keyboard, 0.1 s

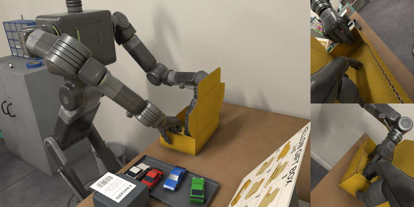R 34 549 857, 18 98 9, 52 -17 84, 5, tips 14 32 124, 23 52 124, 7 52 123, -10 44 56, -21 42 51. L 140 574 970, 6 100 -6, 54 2 84, 96, tips 16 9 123, 24 -106 124, 6 -107 125, -10 -40 66, -21 -40 59. Base. Camera 1390, -2 41 91, 100 5 0

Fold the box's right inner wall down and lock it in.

R> x5
